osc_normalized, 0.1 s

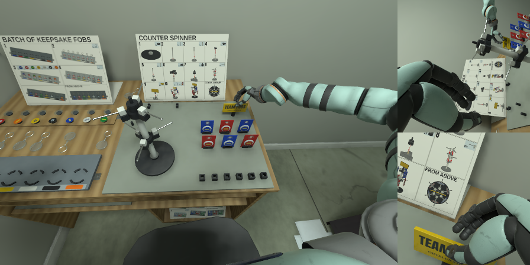R 594 -281 92, 15 48 -86, 97 -24 4, 16, tips 13 25 104, 20 53 105, 6 54 105. L 332 365 311, 56 -20 -80, -30 85 -43, 14, tips 12 -26 105, 20 -53 106, 6 -53 105. Base. Head -10 48. Camera 110 -14 551, 60 -12 -79, -18 -98 1

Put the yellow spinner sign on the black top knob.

[-0.005, 0.004, -0.035, 0.000, 0.000, 0.000, 0.60, 0.000, 0.000, 0.000, 0.000, 0.000, 0.000, 0.000, 0.000, 0.000, 0.000, 0.000, 0.000, 0.000, 0.000, 0.000, 0.64, 0.000, 0.000, 0.000, 0.000, 0.000, 0.000, 0.000, 0.000, 0.000, 0.000, 0.000, 0.000, 0.000, 0.000]
